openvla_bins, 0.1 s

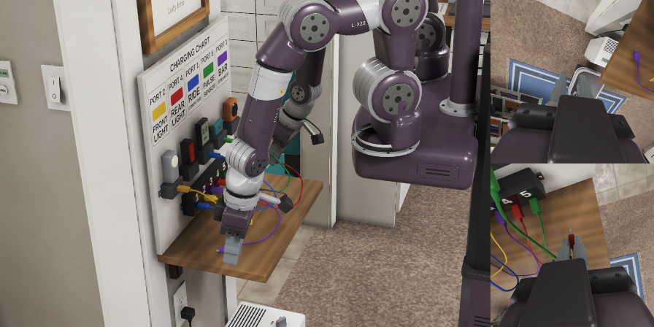R 71 -15 1960, -34 74 59, 45 -42 79, 11. L -26 181 1513, -13 86 49, 20 -46 87, 24. Base. Camera 983, -4 -89 -46

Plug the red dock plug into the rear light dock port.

125 119 113 128 125 127 0 128 128 128 128 128 128 64 128 128 128
